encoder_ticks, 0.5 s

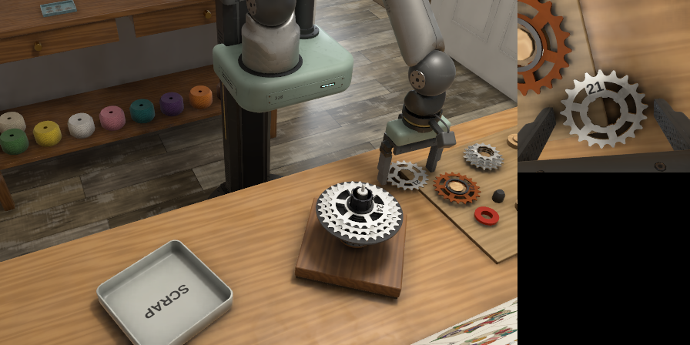R joints -4 32 6 108 -5 40 17, 526 75 20, 0 0 -100, -7 -100 0, 101. Torso joints 453. Base. Camera 1123 -512 711, -68 30 -66, 41 91 0
1998,2412,2111,3281,1997,2502,2239,101,453,0,0,2048

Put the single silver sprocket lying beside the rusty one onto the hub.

1998,2411,2111,3282,1996,2501,2240,67,453,0,0,2048
